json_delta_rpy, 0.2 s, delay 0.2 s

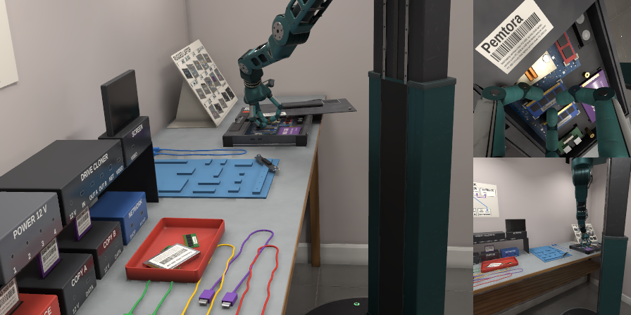R 53 -514 29, -27 18 -94, 11 98 16, 27, tips 0 -24 137, 13 8 132, -22 13 137. Base. Camera 999 1329 602, -38 -87 -31, -90 42 -6

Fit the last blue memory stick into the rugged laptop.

{"arm": {"grip": 0.08}}
